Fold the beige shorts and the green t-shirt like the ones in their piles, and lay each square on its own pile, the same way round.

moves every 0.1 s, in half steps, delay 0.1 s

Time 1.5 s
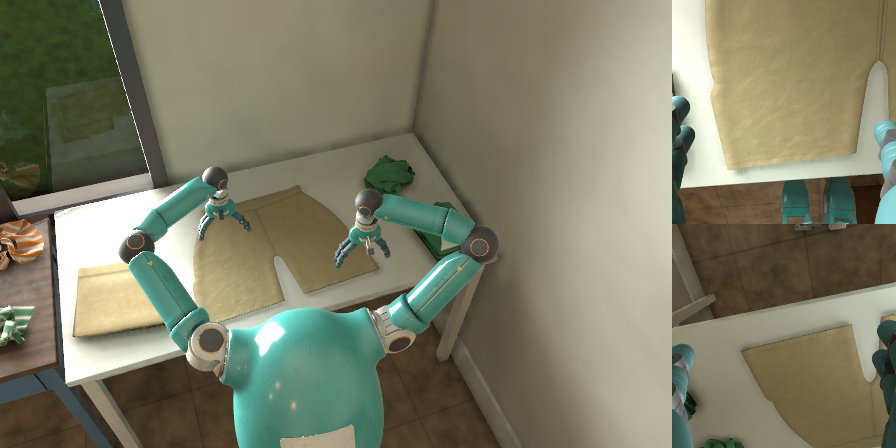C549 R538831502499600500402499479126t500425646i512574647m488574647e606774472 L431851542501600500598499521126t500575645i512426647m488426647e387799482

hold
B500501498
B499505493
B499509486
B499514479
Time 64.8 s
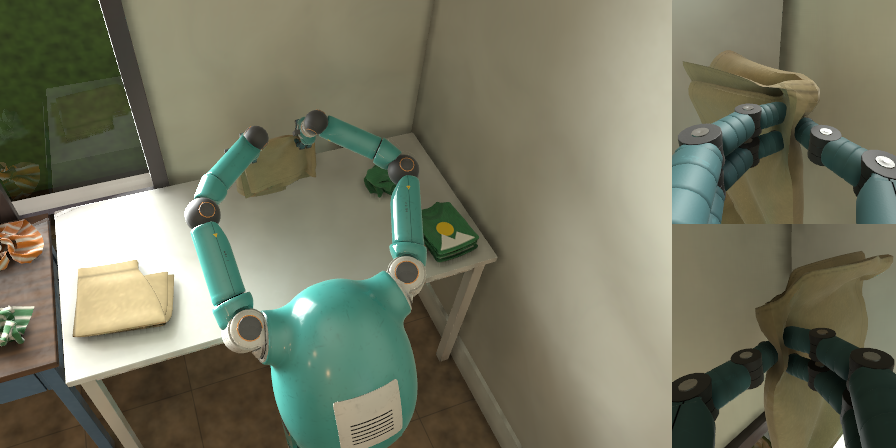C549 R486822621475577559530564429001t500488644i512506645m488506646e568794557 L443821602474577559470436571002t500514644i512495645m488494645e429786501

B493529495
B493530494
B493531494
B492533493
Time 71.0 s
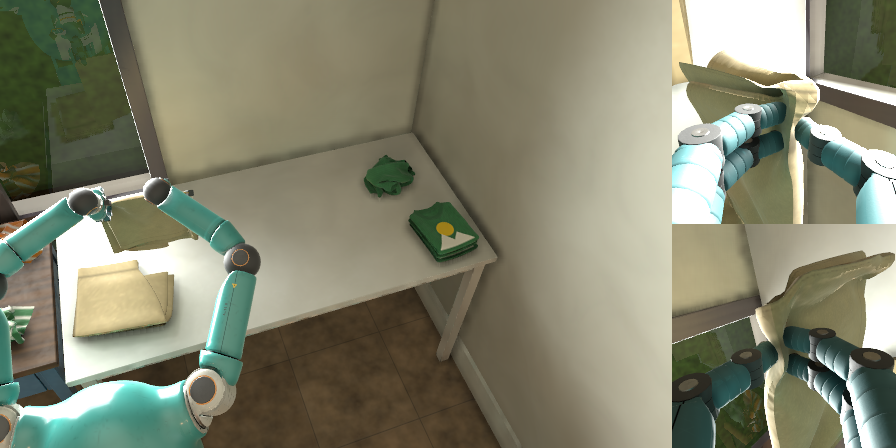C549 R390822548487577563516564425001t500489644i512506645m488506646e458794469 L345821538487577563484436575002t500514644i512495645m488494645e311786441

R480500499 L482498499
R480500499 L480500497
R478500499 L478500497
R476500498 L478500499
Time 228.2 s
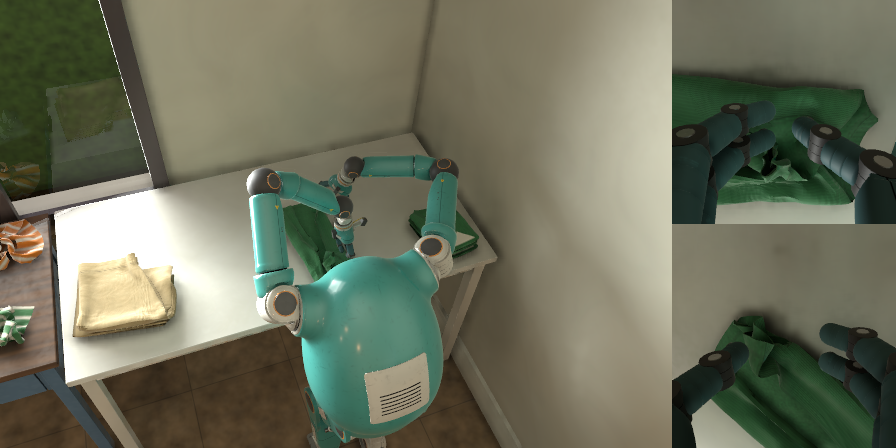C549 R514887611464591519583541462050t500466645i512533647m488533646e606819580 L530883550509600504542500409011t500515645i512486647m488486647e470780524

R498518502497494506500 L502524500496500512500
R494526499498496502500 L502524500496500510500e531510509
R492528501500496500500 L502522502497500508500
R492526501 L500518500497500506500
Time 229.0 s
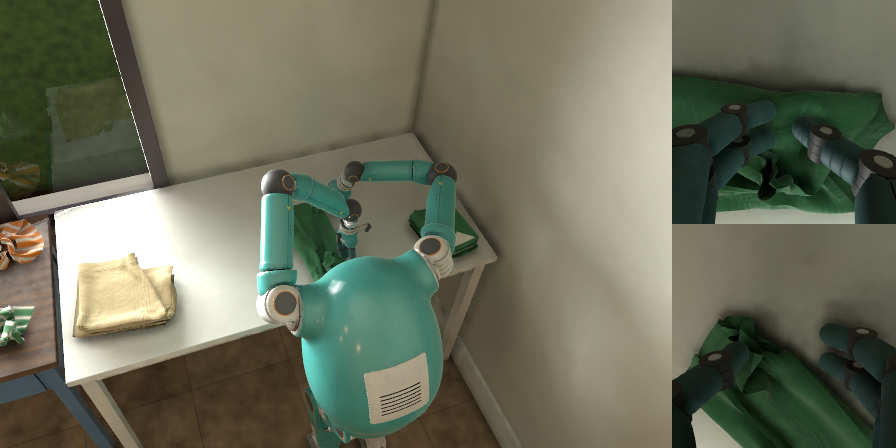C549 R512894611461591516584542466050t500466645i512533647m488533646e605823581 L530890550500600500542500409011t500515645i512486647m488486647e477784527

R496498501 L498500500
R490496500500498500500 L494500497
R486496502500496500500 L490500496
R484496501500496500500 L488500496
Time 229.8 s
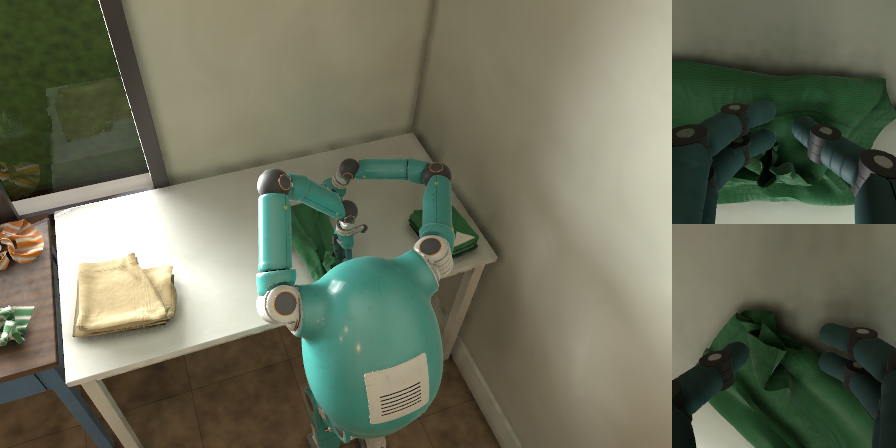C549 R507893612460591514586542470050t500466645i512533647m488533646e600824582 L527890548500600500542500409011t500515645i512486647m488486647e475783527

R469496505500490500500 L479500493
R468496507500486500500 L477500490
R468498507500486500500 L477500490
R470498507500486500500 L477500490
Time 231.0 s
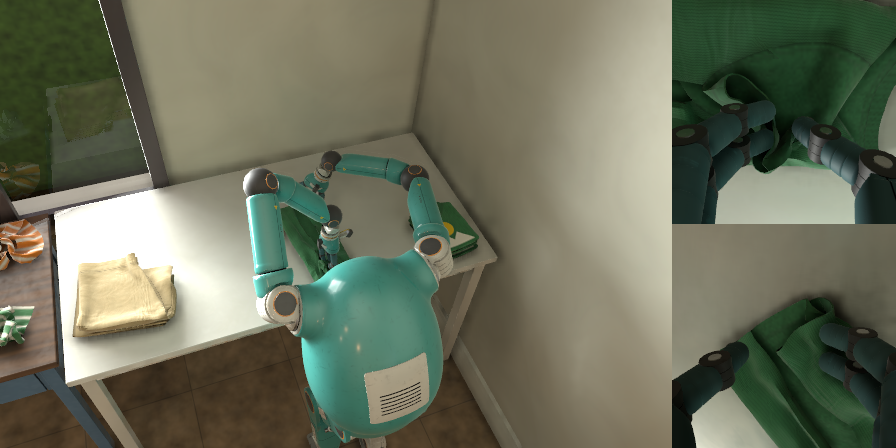C549 R490892614459591504590542490050t500466645i512533647m488533646e583828582 L515890543500600500542500409011t500515645i512486647m488486647e466779523

R496500501
hold
R500500500 L500500500
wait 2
R498500500 L496500499
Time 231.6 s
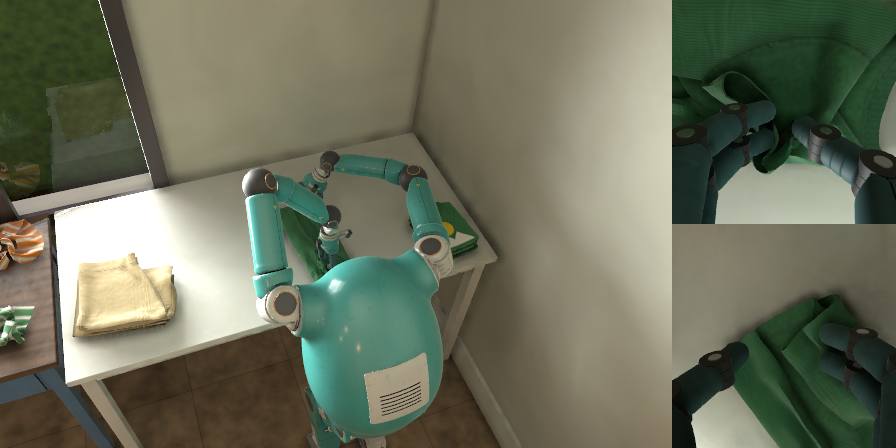C549 R489892614458591504591542492050t500466645i512533647m488533646e582828582 L514890543500600500542500409011t500515645i512486647m488486647e465779522

R496502501 L492500499
R491502503 L486500498
R489502502 L480500497
R487502504 L477502494
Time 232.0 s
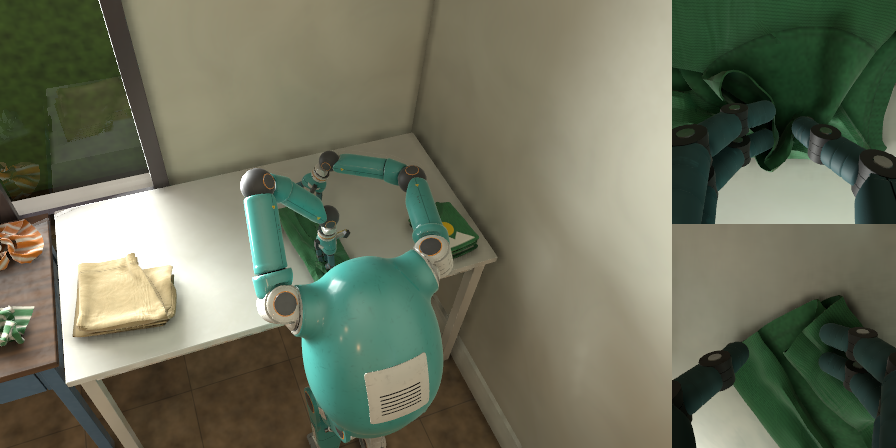C549 R488892614458591504591542492050t500466645i512533647m488533646e581829582 L512890542500600500542500409011t500515645i512486647m488486647e464779522

R485500508 L475502494
R487500508 L476500496
R489500506 L478500497e475504494
R493500505 L484500497e474510498
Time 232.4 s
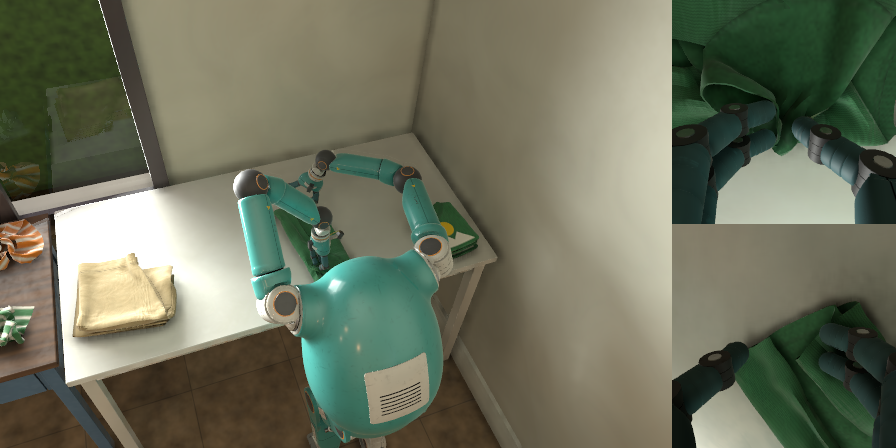C549 R485893615459591504591542492050t500466645i512533647m488533646e577829581 L507890541500600500542500409011t500515645i512486647m488486647e460778520

R493500503 L490500498e478510499
L494500499e486508500
Le496506501
hold
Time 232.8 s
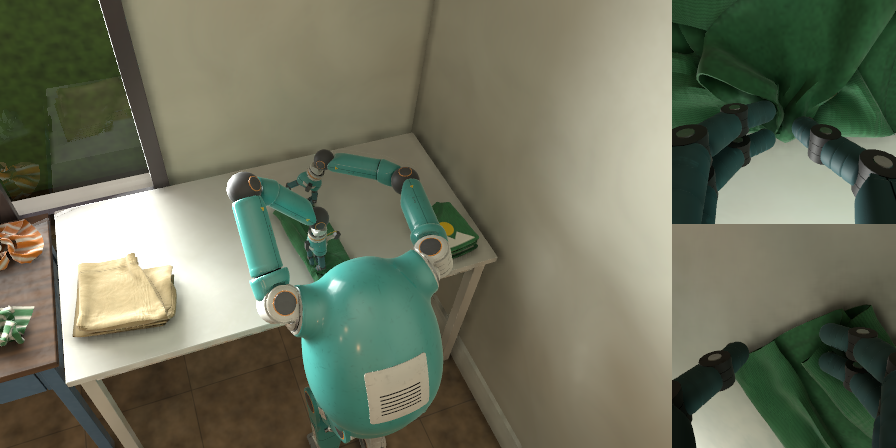C549 R484893616459591504591542492050t500466645i512533647m488533646e575830581 L505890541500600500542500409011t500515645i512486647m488486647e455780520

hold
hold
R500494500498502500500 L493498503
R500486500498504498500 L487498506500498500500
R500478500499508494500 L481496507
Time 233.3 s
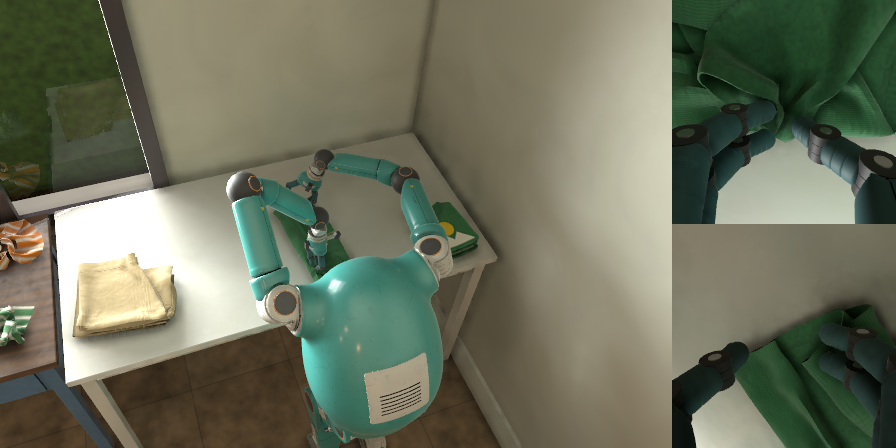C549 R484892616459591504591542491050t500466645i512533647m488533646e576830581 L504890541500600500542500409011t500515645i512486647m488486647e454780520

R502478500499512492500 L476492508500496500500
R506476499500514490500 L474488510500492500500
R506474499498516489500 L474484512500488500500
R508476499497518491500 L476480512500486500500
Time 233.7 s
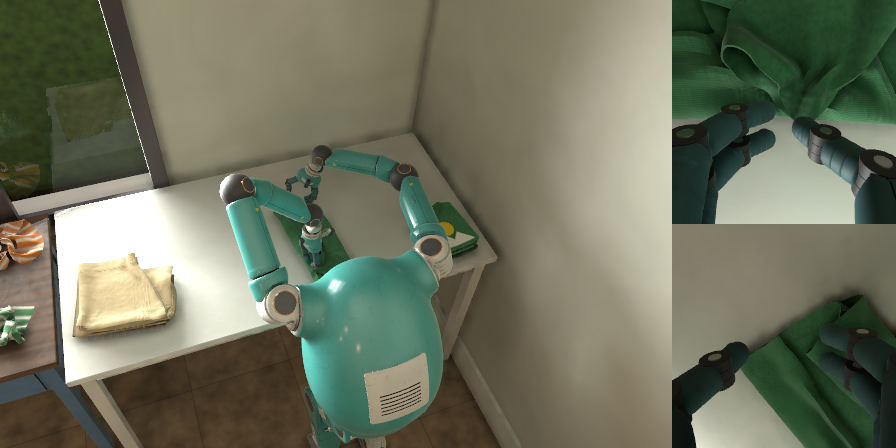C549 R485887616464593507592537484050t500466645i512533647m488533646e574825581 L500888543500600500545500411011t500515645i512486647m488486647e450780518

R510482500497520491500 L478478513500486500500
R512486500497518491500 L482476509500486500500
R510490500499514494500 L487478508500488500500
R508496499499510496500 L493484505500490500500e485502492
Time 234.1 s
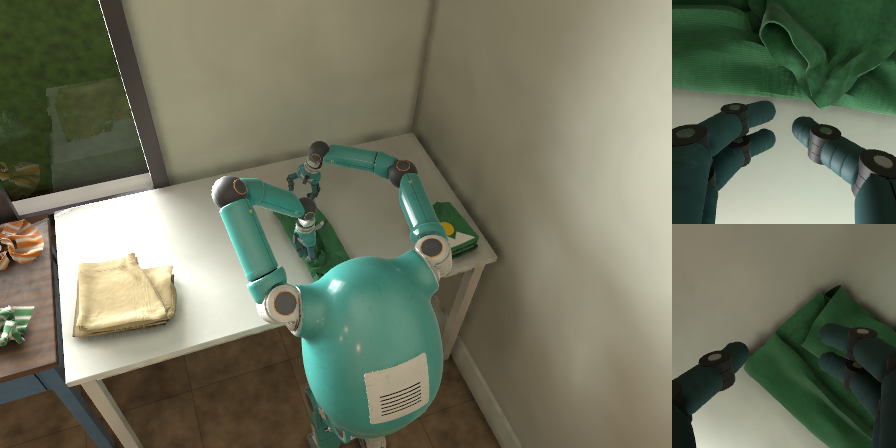C549 R487883616471595509591530470050t500466645i512533647m488533646e572821581 L495883545500600500555500416011t500515645i512486647m488486647e446779514

R506498499499506496500e496486497 L497488504500494500500e485508496
L498494502e490506498
R500498500 Le498502500
hold
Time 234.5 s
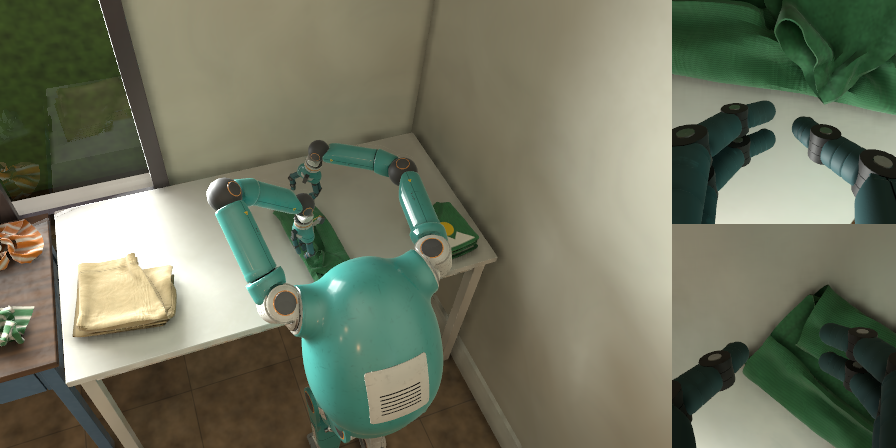C549 R488882616474596510590528466050t500466645i512533647m488533646e572819580 L494881546500600500559500419011t500515645i512486647m488486647e443779512

hold
hold
hold
R507498497498506498500t500508500i500491500m500492500 L483496505500484500500t500509500i500492500m500491500
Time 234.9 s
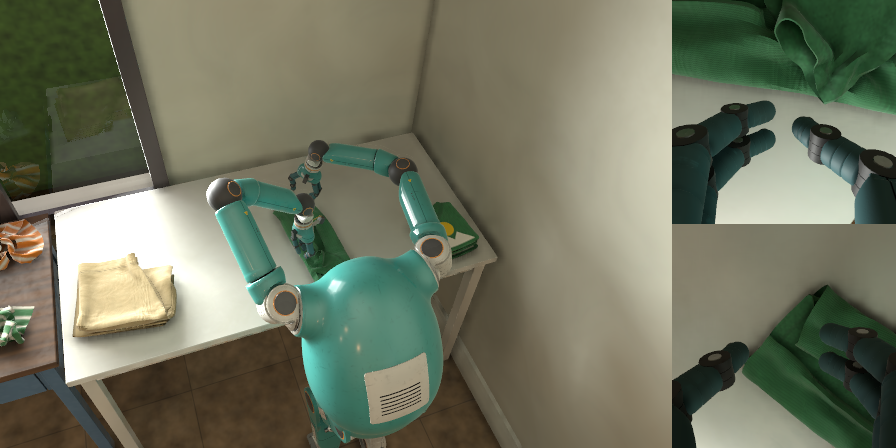C549 R489883616474596510590527466050t500466645i512533647m488533646e572819580 L494881546500600500559500419011t500515645i512486647m488486647e443779512

R513496496498510498500t500503500i500497500m500498500 L468494513500468500500i500491500
R515496496498510498500t500512497i500490498m500491498 L463492516500462498500t500508500m500492500
R515498494498510498500t500505500i500495500m500495500 L465492517500462498500
R515498494496510497500 L465494517500462500500
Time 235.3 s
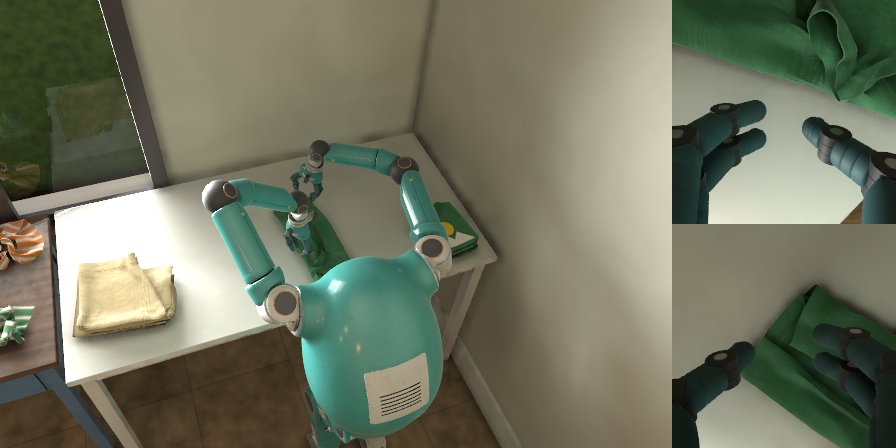C549 R491882615476597510588526461040t500471645i512528646m488529646e574818580 L489880548501600500572499431027t500523645i512478647m488479647e440779510

R515496496496510497500t500501501m500497501 L467494517500462500500e474512488
R513498496498510498500t500508498i500494498m500495499 L469494519500464498500e473514490
R511498496499510496500t500501500i500499500m500499500 L469494517500464498500e482506489
R511498496499510496500t500505499i500495499m500496499 L471494520500462500500
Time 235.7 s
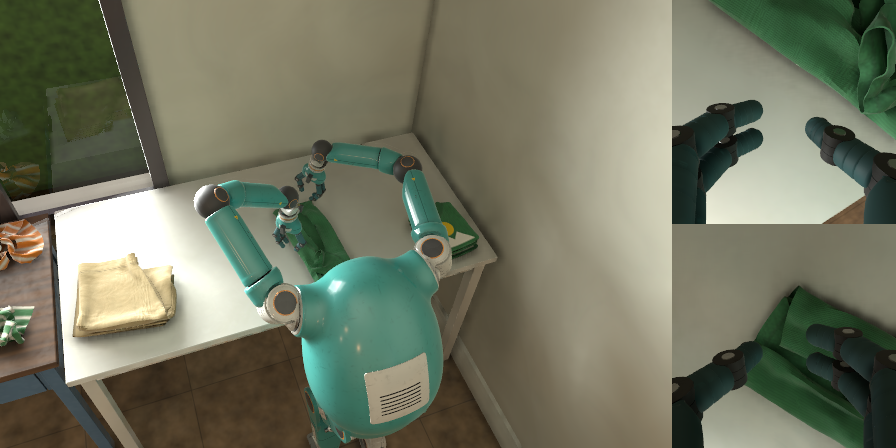C549 R494881614479597510585524453029t500477645i512523646m488523646e576816581 L481878552502600500589498454030t500524645i512477647m488477647e434781507

R513500496496510497500t500496501i500502501m500501501 L473498518500464500500
R511498498496510497500t500497501 L476496521500464498500
R509500497498510498500 L476498521500462498500
R507500497498510498500 L478500523500462500500
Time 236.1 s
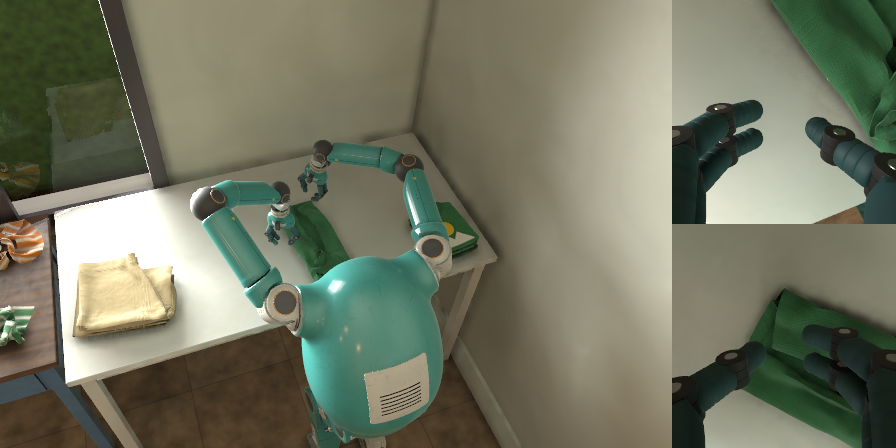C549 R497881613482598510582521447027t500477645i512522646m488522646e577815581 L475877556503600501598497480030t500524645i512477647m488477647e432781506

R506498499498510498500 L480500523500464500500e489516502
R506498499496510497500 L482500523498464498500
R504500499496510497500 L480500523498462498500
R502498500498510498500 L482500523498464498500
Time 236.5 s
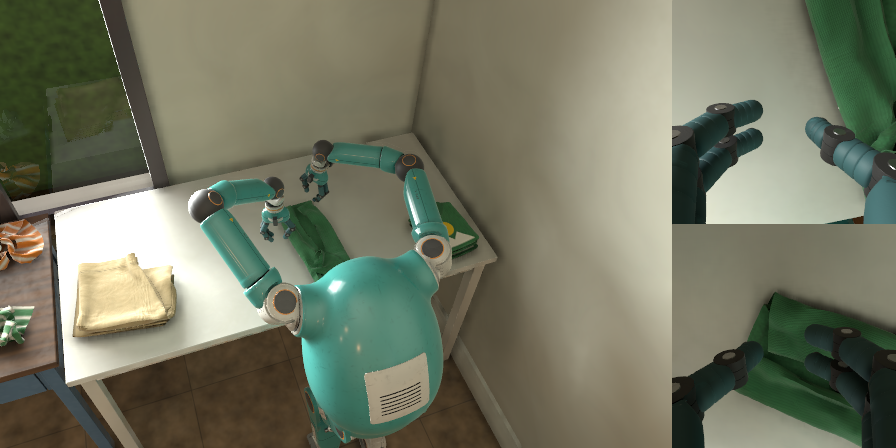C549 R498881613485598510578518440029t500476645i512523647m488523647e577815581 L471877561504600501600496508030t500524645i512477647m488477647e431784506

R502500500498510498500 L482502523498464498500
R500500500496510497500 L482502525498462498500
R500500500496508499500 L482500525500462498500
R500500502496510501500 L484500526500464498500
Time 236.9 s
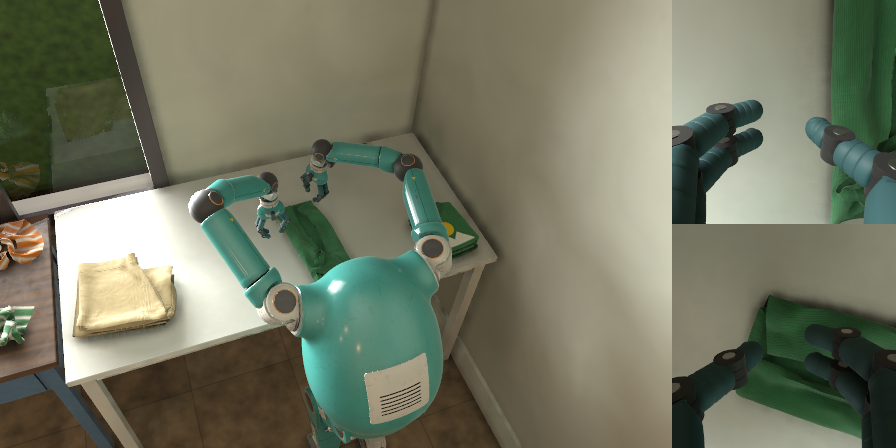C549 R498881613487599509574516434029t500476645i512523647m488523647e575815580 L467877566506600501593494535030t500524645i512477647m488477647e431785507

R500502502496510501500 L486498526500464498500e511498510
R498502500494510499500 L488500526498464498500
R498502502494508499500 L487500528498464498500
R498504502496508501500 L490502527498464498500
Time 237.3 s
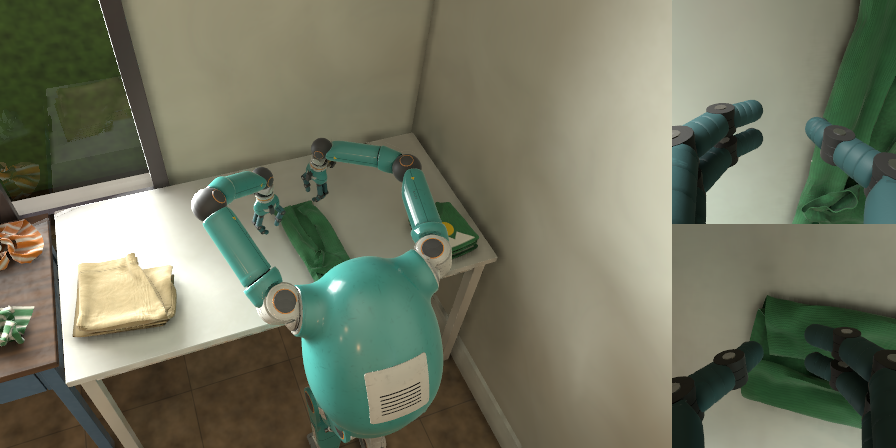C549 R498881613487599506569514428029t500476645i512523647m488523647e574815580 L464877572507600503580493559030t500524645i512477647m488477647e433786509

R497502504496510501500 L492500527500462498500
R498502502496510501500 L494500527498462498500
R498502502496510501500 L493500529498464498500
R498502502496510501500 L495502530498464498500
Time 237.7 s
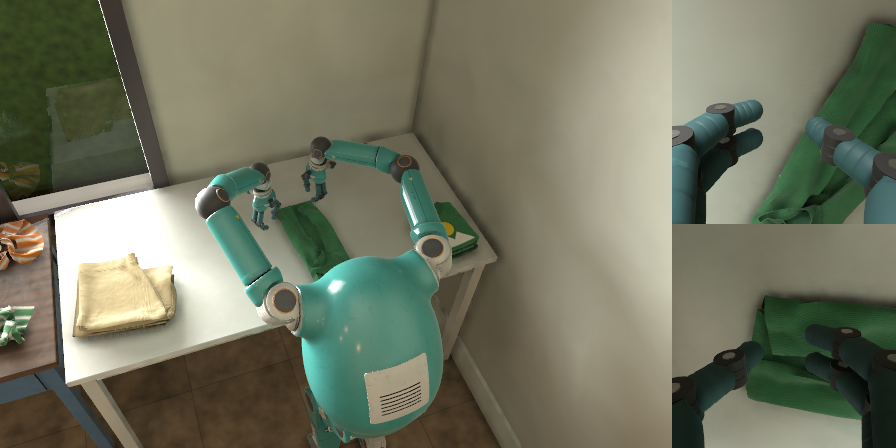C549 R498882614487599504563511424029t500476645i512523647m488523647e573816580 L462877578508600504560492579030t500524645i512477647m488477647e434787512

R496502501494510499500 L499504532499462496500
R496504501494508499500 L501506533497464495500
R496504501496508501500 L503506533497464495500
R498504502496510501500 L505506533498464498500e511522520
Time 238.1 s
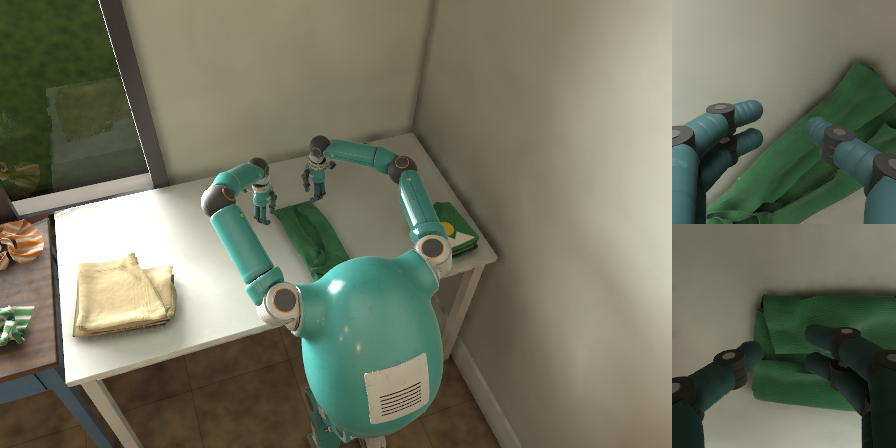C549 R497882614487599501558508419029t500476645i512523647m488523647e571817580 L461878585510599504536493593030t500524645i512477647m488477647e438790516

R498504502496510501500 L507508532498464498500e513522520
R496506501496510499500 L507508532499462496500
R496506501496510499500 L507510532497462495500
R496504499496510499500 L509510532496464497500
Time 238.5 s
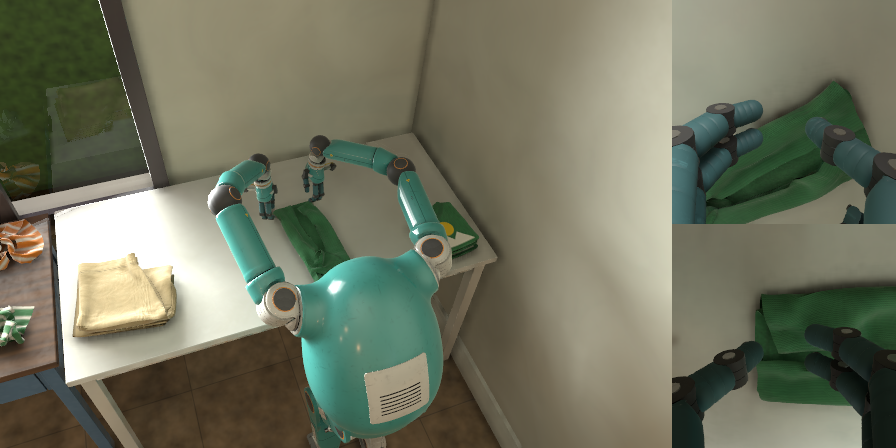C549 R496883614486599499552506415029t500476645i512523647m488523647e570818580 L463879592512599505509494599030t500524645i512477647m488477647e441795521

R496508499494508501500 L513512530496464497500
R492512501494508501500 L520514529499464496500
R490514498496510499500 L524518530499464496500
R488516498496510499500 L529522531496464497500
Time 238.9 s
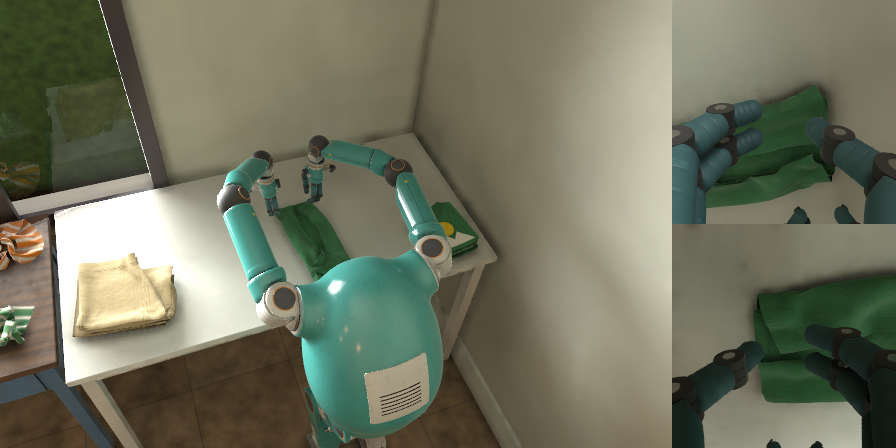C549 R495885614486599496546502411029t500476645i512523647m488523647e568820579 L466882599513599506482497598030t500524645i512477647m488477647e446799526

R490516498496508499500 L530524529496466497500
R494512499 L521516518498478498500
R498504500500502500500
L500498500
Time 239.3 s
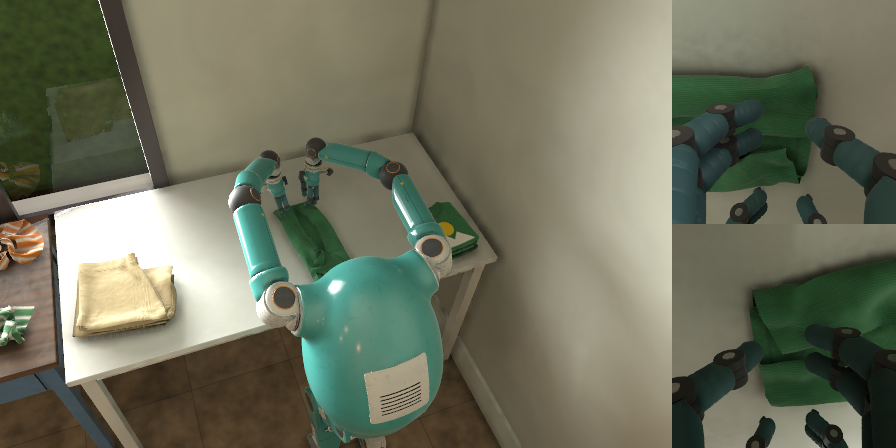C549 R493888614486599494541500409029t500476645i512523647m488523647e565822579 L471886604514599506460500592030t500524645i512477647m488477647e452804530

hold
hold
hold
R500504500498500500500 L500504502498500500500
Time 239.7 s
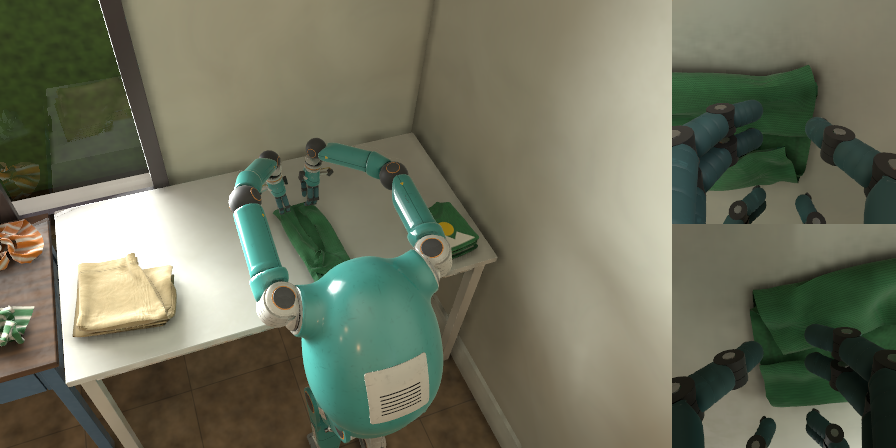C549 R493888614486599494540500408029t500476645i512523647m488523647e565822579 L471886604514599507459500591030t500524645i512477647m488477647e452804530

R500510500496500499500 L500510502
R500518500494500497500 L500518502496500497500
R500524500492500497500 L500524502496500497500
R500528500490500496500 L500530500494500497500
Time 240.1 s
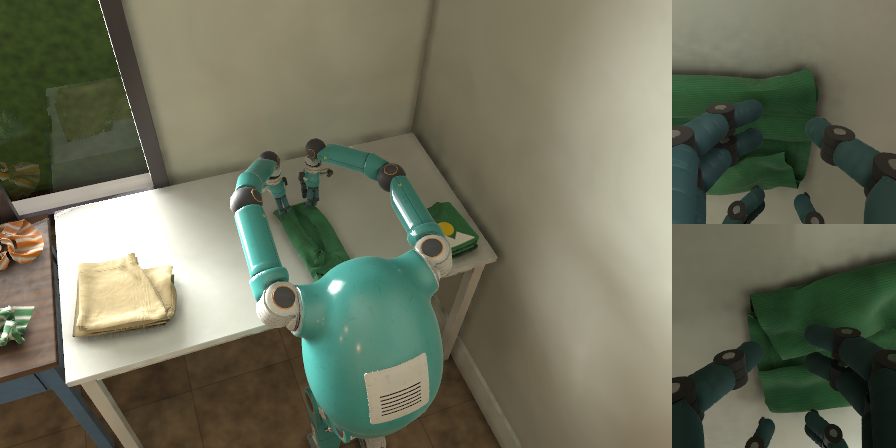C549 R493891614488599491540497409029t500476645i512523647m488523647e563824578 L471888605515599505459502591030t500524645i512477647m488477647e453807531

R500530500490500496500 L502530500494500497500
R500530500 L500528500
R500526500 L500524500
R500520500 L498520500
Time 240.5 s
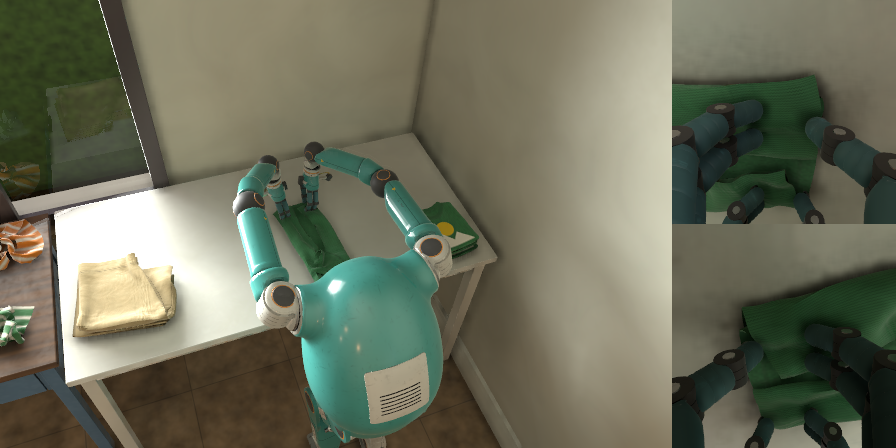C549 R493897614489598486540491409029t500476645i512523647m488523647e558829576 L471895605517599502459505591030t500524645i512477647m488477647e454813533

R500514500 L500514500
hold
L500508500
hold
Lt500501501
Rt500503500i500496500m500496500 Lt500497501i500504500m500504500
R502506498t500504500i500495500m500495500 L500508498t500496501i500505500m500505500
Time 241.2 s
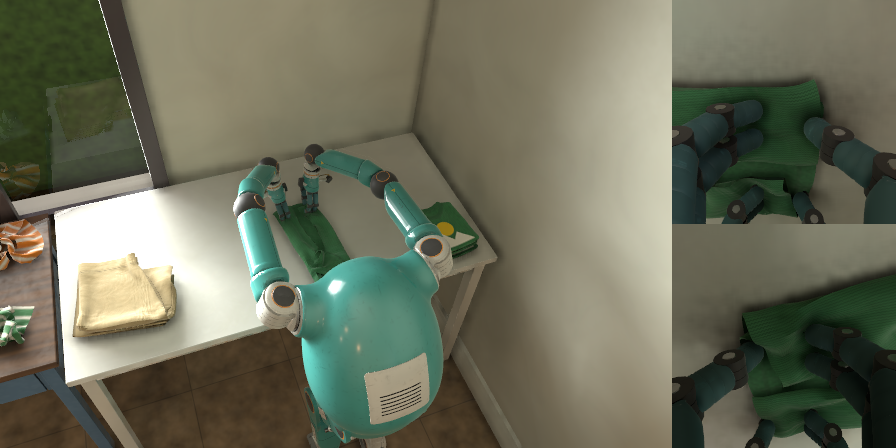C549 R493899614489598486540492409029t500476645i512523646m488523647e558830576 L471896605517599502459505591029t500523645i512477646m488477647e454815533

R503506496m500495500 L501508496t500496500m500505500
R503506496t500504501i500495500m500495500 L501508494t500495500i500505500m500505500
R503506496t500504501i500495500m500495500 L501508492t500495500i500505500m500505500
R503506496t500504500m500495500 L501508492i500505500m500505500
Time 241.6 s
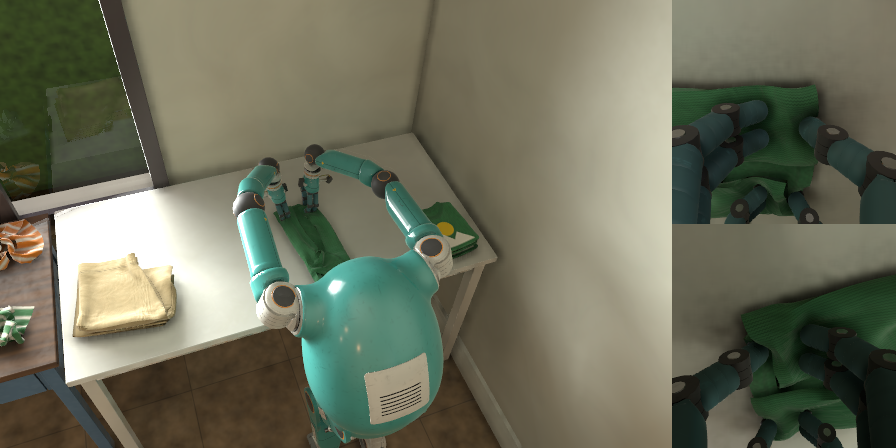C549 R494899613489598486540492409021t500480645i512519646m488518647e559830577 L472896604517599503459504591020t500519645i512481646m488482647e454814533

R503506496t500505500i500495500m500495500 L503508494t500495500i500505500m500505500
R503506496t500505500i500495500m500495500 L503506494t500495500i500505500m500505500
R503506496t500505500m500494500 L503506492t500495500i500505500m500506500
R503506496t500505500i500496500m500494500 Lt500495500i500505500m500506500
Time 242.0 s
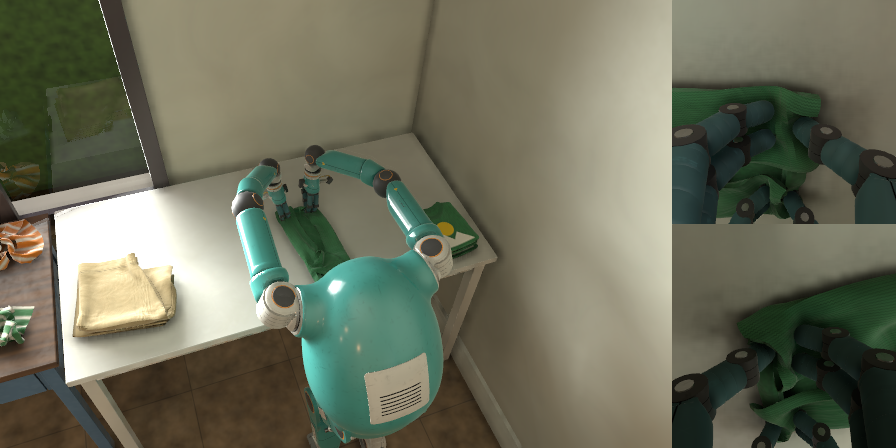C549 R494898612489598486540491409011t500486646i512515646m488512647e560829577 L472896603517599502459505591011t500515646i512485647m488487647e453813533

R503508496t500505500i500496501m500494500 L501506494t500494500i500505500m500506500
R503508496t500506499i500496500m500493499 L501508492i500505500m500507499
R503508496t500506499i500495500m500493499 L501508494t500500499i500506500m500508499
R503508496t500501499i500495500m500492499 L501508496i500506500m500508499
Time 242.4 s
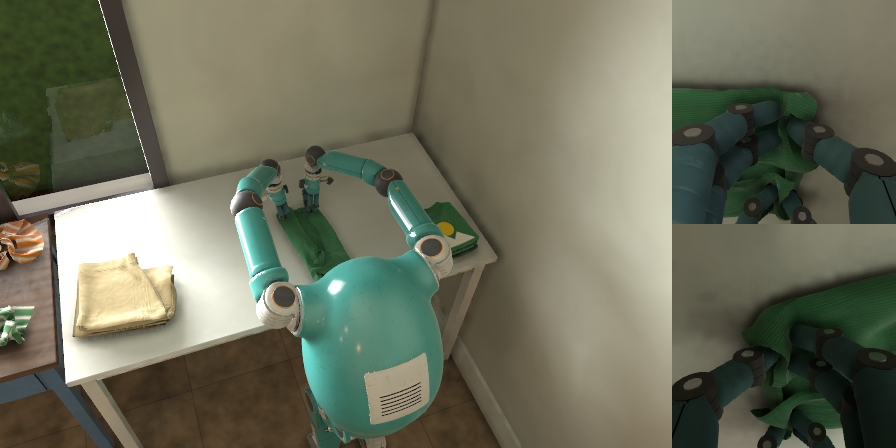C549 R494898611489598486540492409004t500489646i512511647m488508648e562829578 L472896602517599502459505591002t500511646i512490647m488492648e453811532

Ri500495500m500497499 Li500506500
Ri500495500 Li500506500
Ri500497500 Lt500494498i500505498m500507497
Rt500513495i500492497m500488495 Lt500482492i500512493m500515492
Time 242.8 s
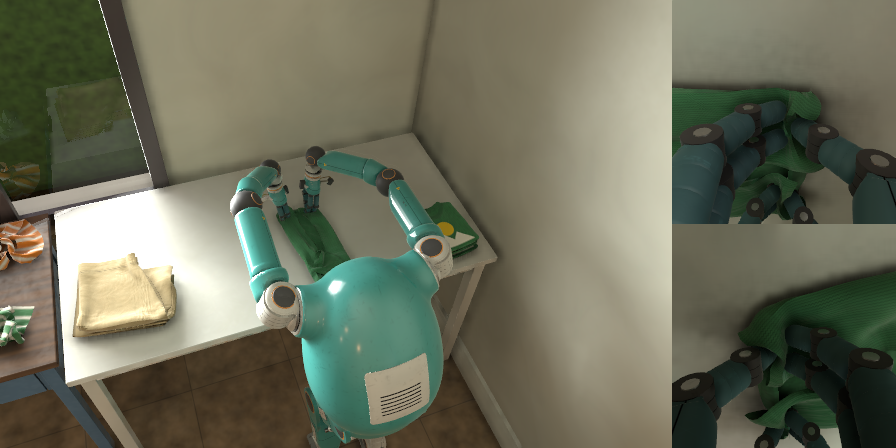C549 R495898610489598486540492409003t500486647i512508647m488506648e562829578 L473896602517599502459505591001t500514646i512494648m488496648e452811532

Rt500523488i500485492m500480490 Lt500473486i500519489m500522488
Rt500530482i500479488m500475486 Lt500471483i500521488m500523486
R502508502i500480489
Lt500473484
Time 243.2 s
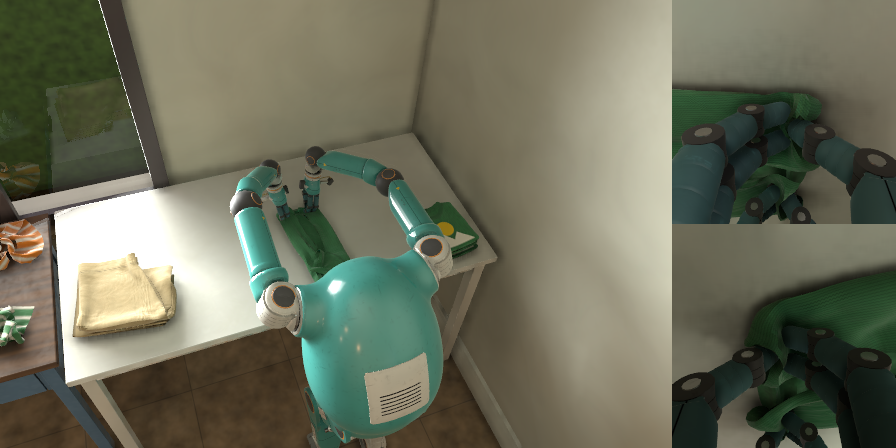C549 R494899610489598486540491409000t500489645i512505645m488505647e562829578 L473896602517599502459505591000t500511645i512497645m488498647e452811532

Rt500528484i500482491
Rt500527484
hold
R502500500502500500500 L500500498500500502500
R504492501504500501500 L501492496504500503500
R504484499508500503500 L501484494506500503500
R503476496509500506500 L501474494510500502500i500518490
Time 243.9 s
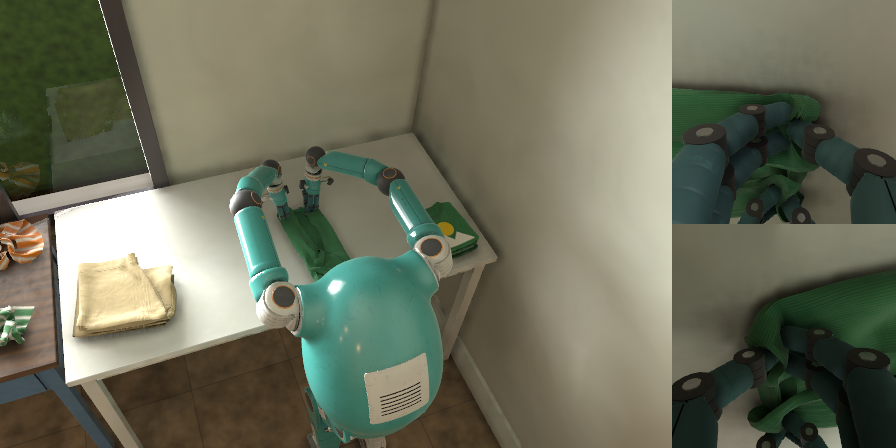C549 R495898610489599487540493409000t500490645i512504645m488505647e564828578 L473895602516599503459503591000t500510645i512498645m488498647e452809532

R503468492511500506500 L503468492512500502500
R506462491515500508500 L506462491514500504500
R508460489517500511500 L506462489517500505500e482448473
R508462485518500511500 L508462485519500505500e480450471
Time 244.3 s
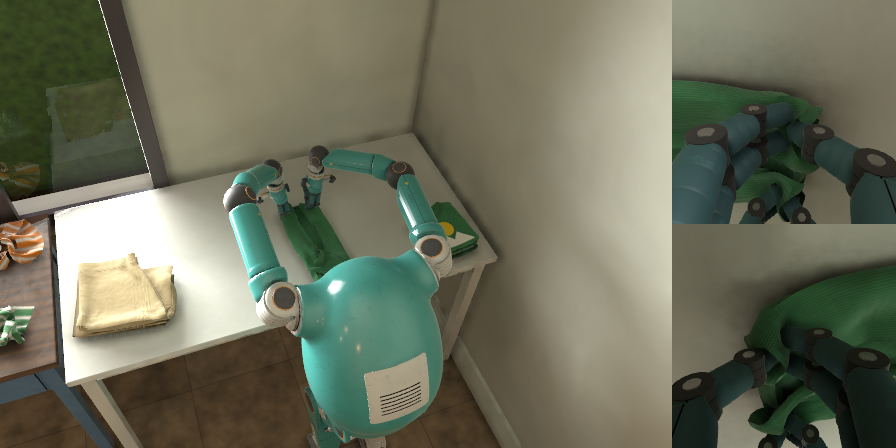C549 R495891609484599496541503409000t500490645i512504645m488505647e572822581 L473889600513598512459495591000t500510645i512499645m488498647e449800528

R509462483518500511500 L509464483519500505500e483452469
R511466482518500511500 L509466479519502505500e481458469
R509466481518500511500 L511466482517502505500e483462469
R509478479515500508500 L511478480515500504500e488472476
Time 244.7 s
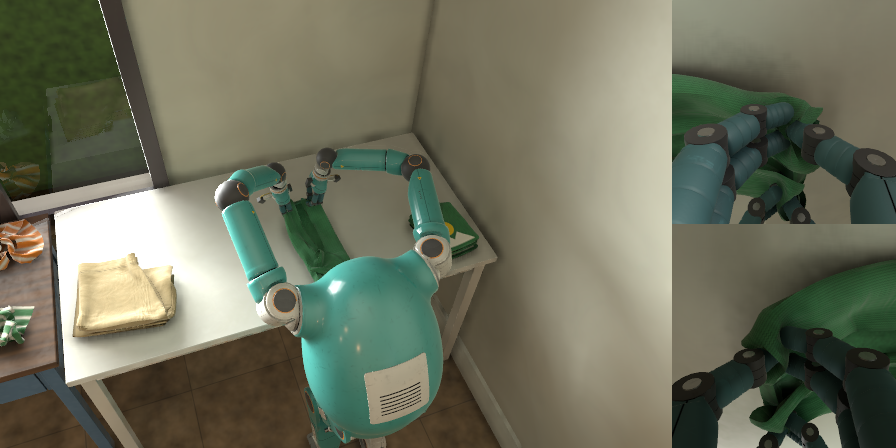C549 R497883606475596510540519410000t500490645i512504645m488505647e583815581 L475881597509596526460479589000t500510645i512499645m488498647e445789521

R509484483513500506500 L508484485514500504500e493476481
R508486487511500506500 L506486489512500504500e496480485
R508492489507498505500 L506492489508500503500e496488489
R505494493505498505500 L506494491506500501500
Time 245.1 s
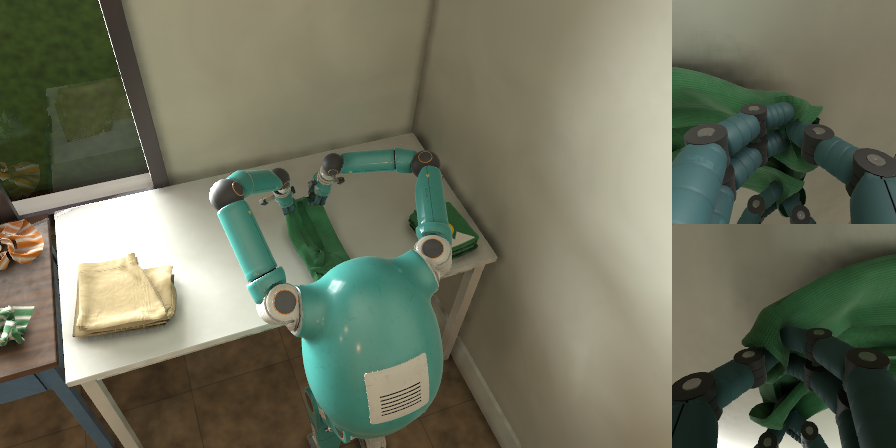C549 R499878602470593520538531413000t500490645i512504645m488505647e590810581 L477876594506593536461469587000t500510645i512499645m488498647e443784516

R503496496504500503500 L503496494
R500498498
hold
hold
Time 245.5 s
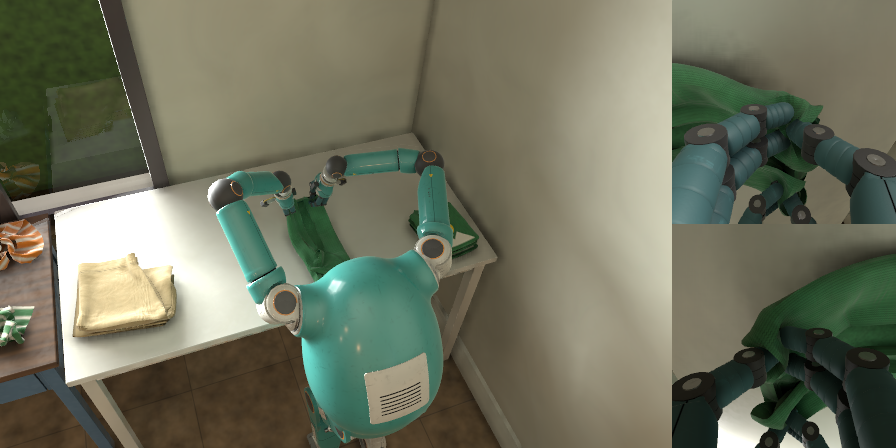C549 R500877601468592522538534414000t500490645i512504645m488505647e592810581 L477875592506592539461466586000t500510645i512499645m488498647e443782515

hold
R503492494508500503500 L503492494508500503500e495492491
R506484489515500508500 L508486489515502504500e496484485
R508480487517498509500 L510480485519502505500e495480481
R510484487515498508500 L508482487517500505500e492488485
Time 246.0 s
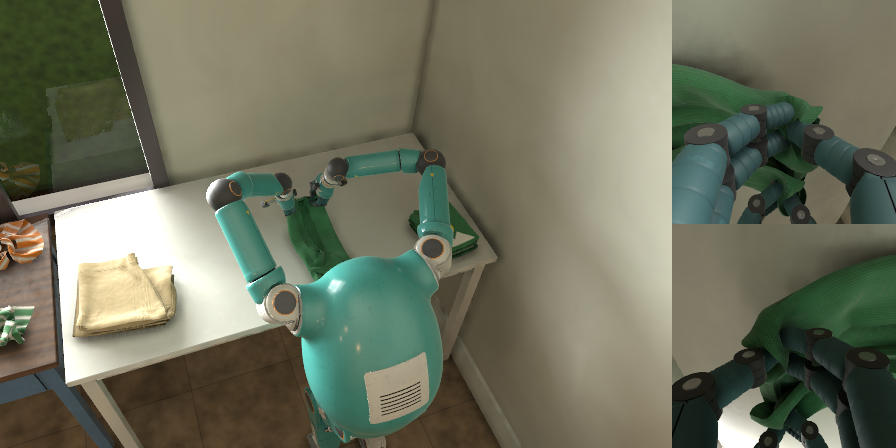C549 R500876600465590527537539416000t500490645i512504645m488505647e594809580 L478874591504590544463461584000t500510645i512499645m488498647e442780513

R505490493509500506500 L505488493512500504500
hold
hold
hold
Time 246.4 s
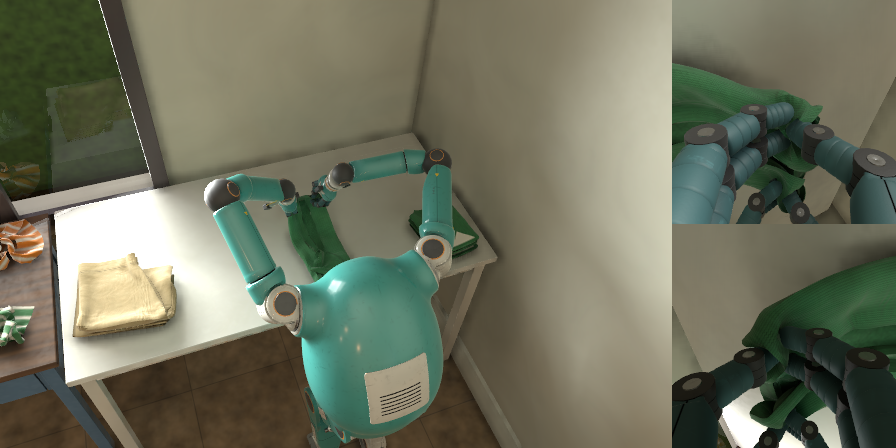C549 R501873598461586533536547419000t500490645i512504645m488505647e597807580 L479871590502586552464452580000t500510645i512499645m488498647e441778511

hold
B497500500
B487499500
B472498500
